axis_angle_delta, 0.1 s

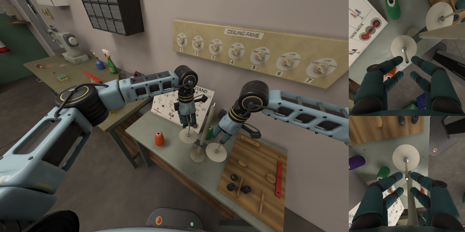R 417 -164 258, 6 11 -99, -78 63 2, 15, tips 19 -16 131, 19 15 131, -19 15 131, -19 -15 131. L 482 -24 254, -6 -10 -99, -94 -33 9, 15, tips 19 16 131, 19 -15 131, -19 -15 131, -19 15 131. Base. Camera 133 5 673, 68 6 -74, 8 -100 0

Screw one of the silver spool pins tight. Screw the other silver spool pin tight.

right position: -1.0 0.4 0.0; rotation: -0.06 -0.11 0.99 34.3; gripper: 1.5; thumb: 0.0 0.0 0.0; index: 0.0 0.0 0.0; middle: 0.0 0.1 0.0; ring: 0.0 0.0 0.0
left position: -0.8 -0.6 0.2; rotation: 0.05 0.09 0.99 34.2; gripper: 1.5; thumb: 0.0 0.0 0.0; index: 0.0 0.0 0.0; middle: 0.0 -0.1 0.0; ring: 0.0 -0.1 0.0
base: 0.0 0.0 0.0
